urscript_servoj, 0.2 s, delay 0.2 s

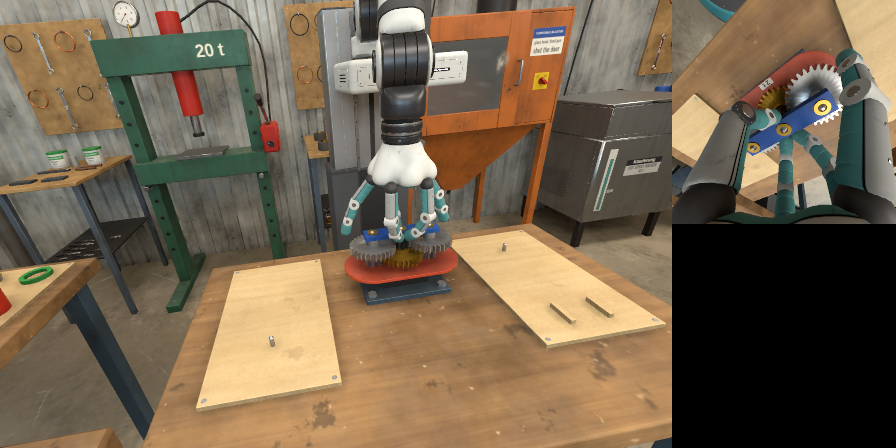R joints 16 48 104 0 29 -11, 556 -137 104, -1 0 -100, 100 -7 -1, 22, tips 0 -19 145, 89 -29 145, 9 16 145, -8 16 145, -89 -29 145. Torso joints 885. Base. Camera 1002 -324 350, -89 15 -43, 21 97 -8
servoj([0.2707, 0.8316, 1.8138, -0.0027, 0.4994, -0.1932])
rq_move(220)
set_thumb([0.000, -0.019, 0.145])
set_index([0.089, -0.029, 0.145])
set_middle([0.009, 0.016, 0.145])
set_ring([-0.008, 0.016, 0.145])
set_little([-0.089, -0.029, 0.145])
set_torso([0.885])
set_base([0.000, 0.000, 0.0000])

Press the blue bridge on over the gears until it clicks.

servoj([0.2718, 0.8216, 1.8215, -0.0008, 0.4960, -0.1970])
rq_move(241)
set_thumb([0.000, -0.020, 0.145])
set_middle([0.009, 0.018, 0.145])
set_ring([-0.009, 0.017, 0.145])
set_little([-0.090, -0.029, 0.145])
set_torso([0.886])
